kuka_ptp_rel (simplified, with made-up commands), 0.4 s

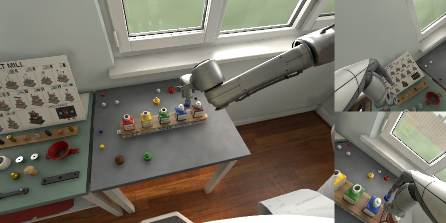R joints 82 66 -109 130 28 -62 107, 579 -199 149, 0 -1 -100, 100 0 0, 11, tips 15 32 134, 17 70 135, 7 47 80, -11 44 71. L joints 18 98 13 126 90 -81 43, 507 446 463, 0 0 -100, -100 0 0, 21, tips 14 -23 134, 16 -74 136, 7 -47 80, -11 -43 71. Torso joints 714. Base. Head -13 51. Camera 129 -15 657, 61 -14 -78, -23 -97 0

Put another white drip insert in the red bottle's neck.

R: PTP_REL {A1 4.27, A2 5.66, A3 0.16, A4 -0.70, A5 6.18, A6 4.63, A7 -6.55}
R: GRIP(12.4)
L: PTP_REL {A1 22.05, A2 -13.36, A3 -25.10, A4 1.78, A5 -13.26, A6 -5.88, A7 7.69}
L: GRIP(8.8)
L: SET_thumb({thumb_x 0.3, thumb_y -1.3, thumb_z -0.1})
L: SET_index({index_x 0.2, index_y 2.6, index_z -0.1})
L: SET_middle({middle_x -0.4, middle_y -0.2, middle_z 0.3})
L: SET_ring({ring_x -0.6, ring_y -1.0, ring_z -0.7})
